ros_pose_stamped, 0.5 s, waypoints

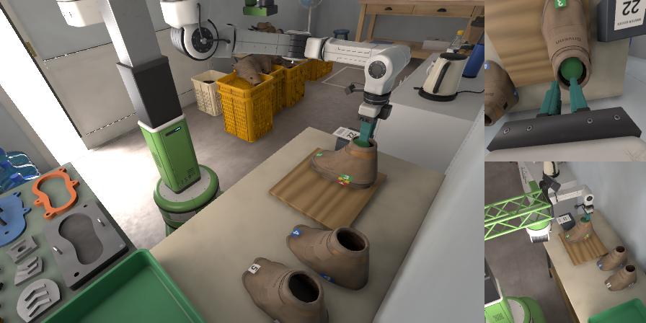R 778 278 226, 1 2 -100, 0 100 2, 20. Base. Camera 987 -451 701, -58 51 -63, 71 70 -9
pose: {position: {x: 0.7780, y: 0.2783, z: 0.2260}, orientation: {x: 0.000, y: 1.000, z: 0.010, w: 0.003}}
gripper: {position: 0.0205}
base: {forward: 0.0000, left: 0.0000, turn_left: 0.000}

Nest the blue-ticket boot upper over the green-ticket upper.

pose: {position: {x: 0.8189, y: 0.1696, z: 0.2157}, orientation: {x: 0.004, y: 1.000, z: 0.007, w: 0.004}}
gripper: {position: 0.0137}
base: {forward: 0.0001, left: 0.0000, turn_left: 0.000}
